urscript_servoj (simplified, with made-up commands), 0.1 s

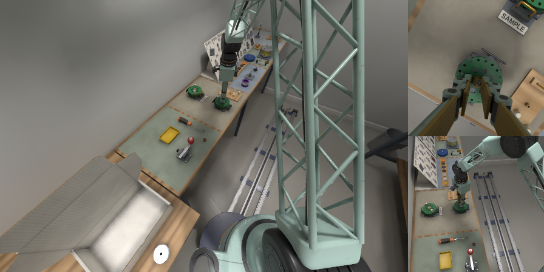R joints -13 45 96 0 39 104, 836 182 86, 1 0 -100, 100 -2 1, 21. Torso joints 166. Base. Camera 52 219 725, 57 7 -82, 12 -99 0
servoj([-0.2221, 0.7875, 1.6723, -0.0013, 0.6721, 1.8103])
rq_move(225)
set_torso([0.166])
set_base([0.000, 0.000, 0.0000])

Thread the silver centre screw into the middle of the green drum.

servoj([-0.2067, 0.7981, 1.6530, -0.0026, 0.6902, 1.7996])
set_base([0.000, 0.000, -0.0007])
